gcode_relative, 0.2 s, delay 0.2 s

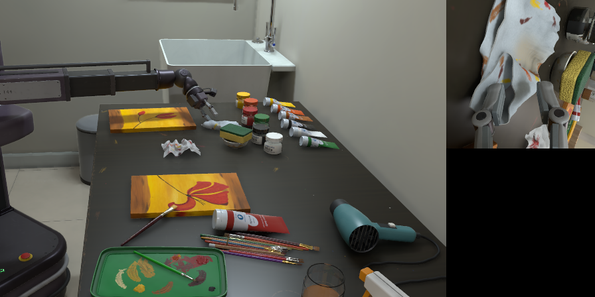R 645 592 36, 81 -11 -57, 58 -3 82, 28. Camera 1590 -787 666, -49 77 -41, 83 56 5

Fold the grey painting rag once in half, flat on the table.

G91 G1 X2.1 Y0.0 Z-0.4
